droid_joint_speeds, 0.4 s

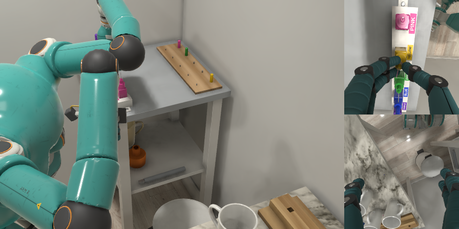R joints 124 75 -37 127 130 -115 4, 331 -184 191, 0 0 -100, 0 100 0, 126, tips 0 -75 146, 12 74 147, -12 74 147. L joints 149 -3 83 141 -125 -94 -86, 274 355 117, 0 -1 -100, -91 -41 0, 1, tips 0 9 146, 12 -10 147, -12 -10 147. Torso joints 311. Base. Camera 467 -889 847, 1 80 -60, 100 0 2

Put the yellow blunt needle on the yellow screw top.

[0.00, 0.00, 0.00, 0.00, 0.00, 0.00, 0.00, 0.00, 0.000, 0.000, 0.000, 0.000, 0.000, 0.000, 0.000, 0.000, 0.000, 0.03, -0.01, 0.04, 0.02, 0.01, 0.04, 0.02, 1.00, 0.000, 0.000, 0.000, 0.000, 0.000, 0.000, 0.000, 0.000, 0.000, 0.001, 0.000, 0.000, 0.000]
